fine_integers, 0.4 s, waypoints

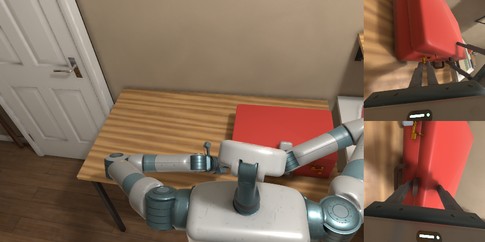R 541 -173 893, 68 -6 -73, 73 -7 68, 90. L 504 2 848, 41 -71 -57, -5 -64 77, 14. Base. Camera -353 27 2050, 67 18 -72, 14 -98 -11
54129,-17328,89323,18487,16879,6700,9036,50431,226,84821,22132,1728,5000,1358,0,0,0

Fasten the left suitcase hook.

53984,-17326,88090,18772,17344,6260,8844,50585,119,85652,23406,1348,5490,1029,-10,9,0
